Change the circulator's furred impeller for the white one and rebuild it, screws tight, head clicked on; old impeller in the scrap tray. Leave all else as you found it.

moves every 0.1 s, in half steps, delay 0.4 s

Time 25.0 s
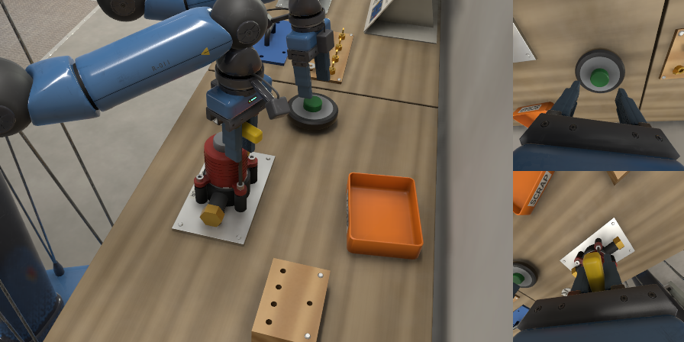C544 R495644406500600500441500419022e421598379 L532659472518598488556500583066e443606468

R500486500500492500500
R500488500500548500500
R500494500501588498500
R500498500500604500500
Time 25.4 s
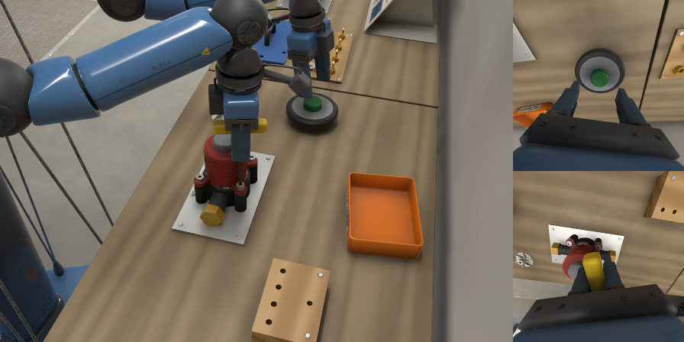C544 R495644406500600499512499401022e421598379 L532659472518598488556500583066e443606468

R500500500500606500500
R500500500500606500500
R497500501500606500500
R498500499500606500500
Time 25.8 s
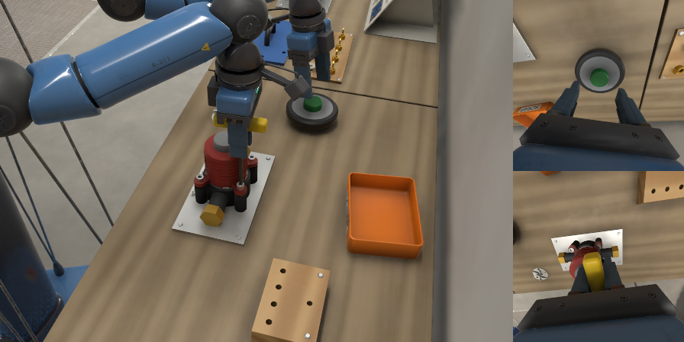C544 R495642406500600500469500405022e421598379 L532659472518598488556500583066e443606468

R498500499500606500500
R500498500500606500500
R499498502500606500500
R499500502500606500500
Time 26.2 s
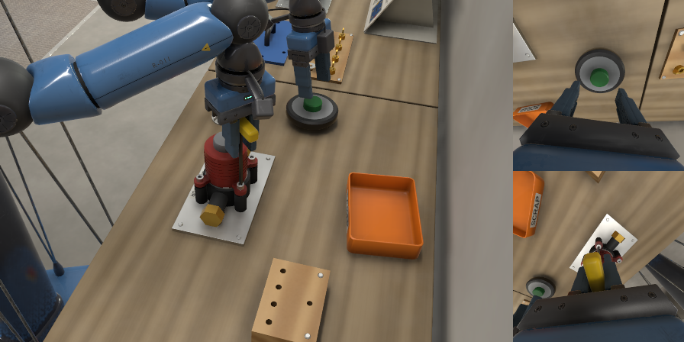C544 R495642406500600500415500448022e421598379 L532659472518598488556500583066e443606468

R500500500500608500500
R500498500500608500500
R500498500500606500500
R500500500500606500500
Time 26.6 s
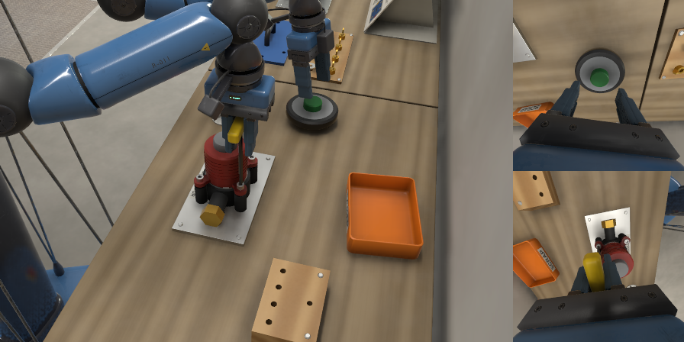C544 R495642406500600500406500535022e421598379 L532659472518598488556500583066e443606468

R500500500500606500500
R500498500500606500500
R500498500500606500500
R498498499500608500500
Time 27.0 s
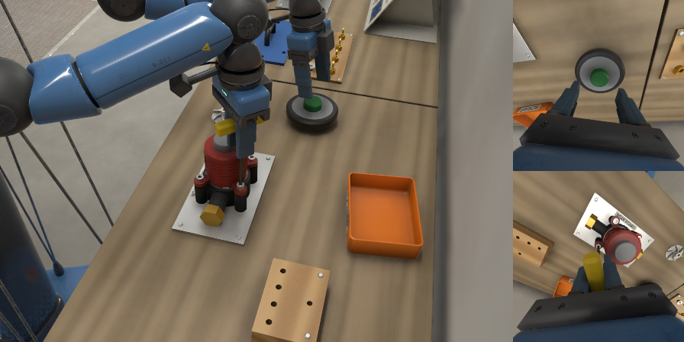C544 R495642406500600500461500592022e421598379 L532659472518598488556500583066e443606468

R497500501500608500500
R499500502500606500500
R500500500500606500500
R500498500498606499500
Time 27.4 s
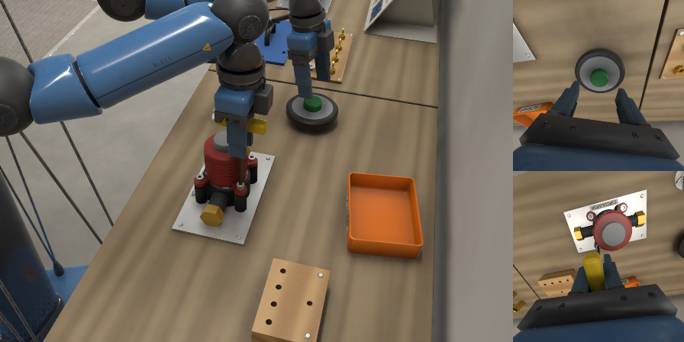C544 R495642406500600500540500591022e421597379 L532659472518598488556500583066e443606468

R500498500498606499500
R500498500501606498500
R500500500501600498500
R498502499500562500500
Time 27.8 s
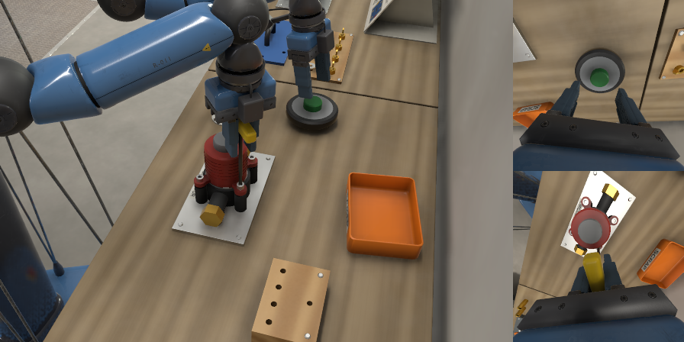C544 R495642406500600500594500533022e421597379 L532659472518598488556500583066e443606468

R500502500500522500500
R500508500
R500514500
hold
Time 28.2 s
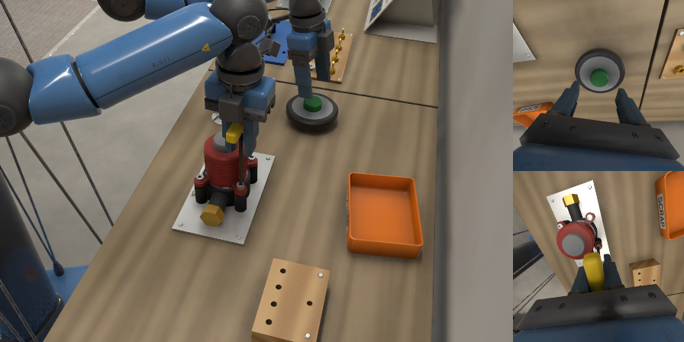C544 R495642406500600500592500461022e421598379 L532659472518598488556500583066e443606468

R500504500
hold
hold
R500504500500454500500
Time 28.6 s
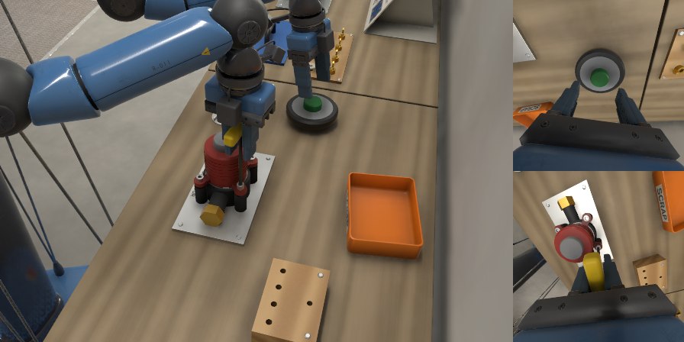C544 R495644406500600500590500457022e421598379 L532659472518598488556500583066e443606468

R500504500500408500500
R500504500500394500500
R500504500500392500500
R500504500500392500500
R500504500500390500500
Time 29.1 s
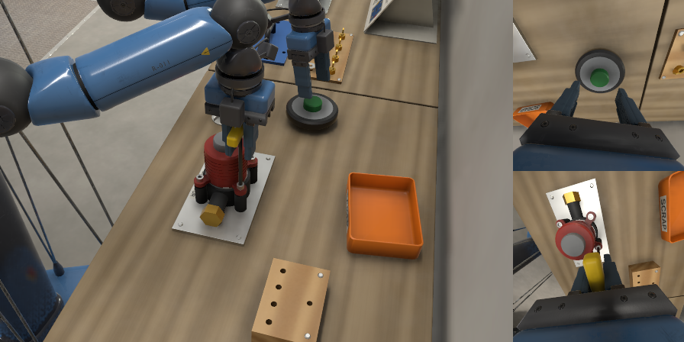C544 R495644406500600500598500479022e421598379 L532659472518598488556500583066e443606468

R500504500500390500500
R500504500500390500500
R500504500500390500500
R500504500500392500500
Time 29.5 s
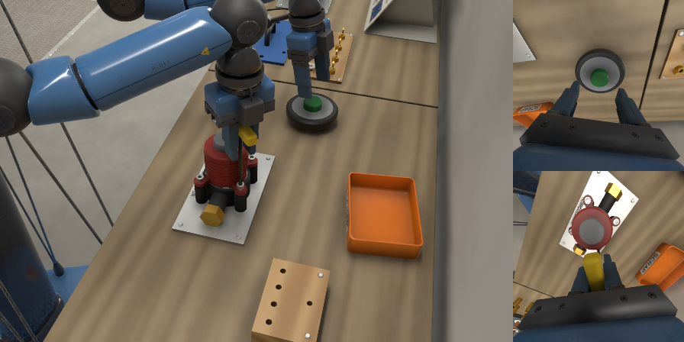C544 R495644406500600500583500556022e421598379 L532659472518598488556500583066e443606468

R500504500500392500500
R500504500500390500500
R500504500500390500500
R500504500500390500500
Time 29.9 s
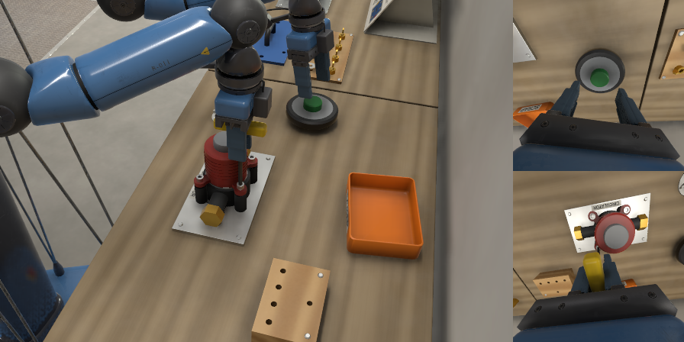C544 R495644406500600500515500599022e421598379 L532658472518598488556500583066e443606468

R500504500500392500500
R500504500500392500500
R500504500500390500500
R500504500500390500500
